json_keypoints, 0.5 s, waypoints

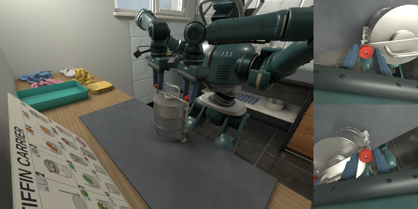R 406 -82 209, 0 0 -100, -28 -96 0, 35. L 405 85 209, 0 1 -100, -34 -94 -1, 35. Base. Camera 815 368 433, -59 -66 -47, -75 66 1
{"right": {"points": [406.8, -81.1, 329.0, 414.2, -54.9, 208.9, 398.6, -108.1, 209.1]}, "left": {"points": [405.5, 83.6, 329.1, 395.9, 58.7, 208.9, 414.9, 110.8, 209.4]}, "base": [0.0, 0.0, 0.000]}

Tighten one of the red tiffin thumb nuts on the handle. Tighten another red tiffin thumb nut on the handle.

{"right": {"points": [407.3, -81.4, 329.0, 394.7, -56.4, 209.1, 418.2, -106.6, 209.0]}, "left": {"points": [406.6, 83.8, 329.5, 415.9, 58.7, 209.3, 395.6, 110.2, 209.8]}, "base": [-0.8, 1.0, 0.000]}
